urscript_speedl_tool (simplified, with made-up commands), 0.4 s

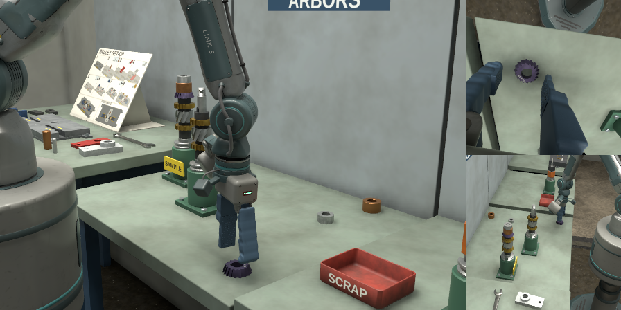R -8 425 956, -5 100 8, -47 -9 88, 69. Base. Camera 473, 0 26 97, 100 0 0

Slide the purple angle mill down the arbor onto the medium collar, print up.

speedl(in_tool([-0.001, -0.008, 0.074, 0.00, 0.00, 0.00]), a=5)
rq_move(61)
set_base([0.000, 0.000, 0.000])
